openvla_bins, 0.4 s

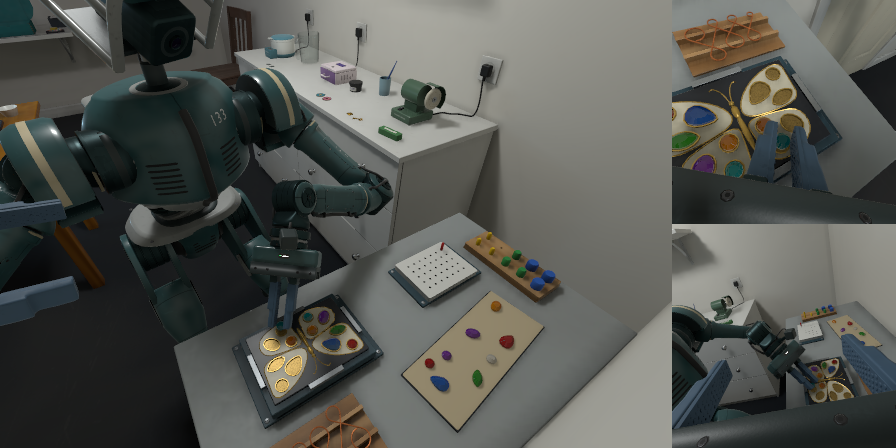R -260 21 306, 80 -22 56, 57 57 -59, 110. L -93 161 557, -10 99 -11, -99 -8 12, 15. Base. Camera 1339, 0 -77 -64

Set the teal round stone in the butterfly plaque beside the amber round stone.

128 128 128 128 128 128 255 127 135 133 128 128 128 21 128 128 128
